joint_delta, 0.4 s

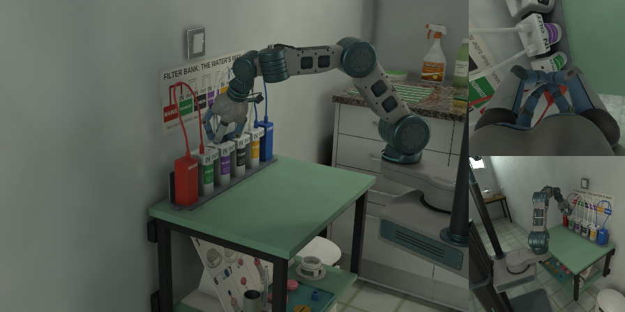R joints 0 -60 30 73 42 52 -112, 610 359 190, 49 3 -87, -60 74 -31, 7, tips 0 -14 156, 10 0 155, 0 12 155, -16 0 157. Torso joints 524. Camera -655 1367 719, 72 -61 -34, -64 -76 1

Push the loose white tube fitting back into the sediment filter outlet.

R491543531466482483484493t500526483i466500473m500466473r539500470
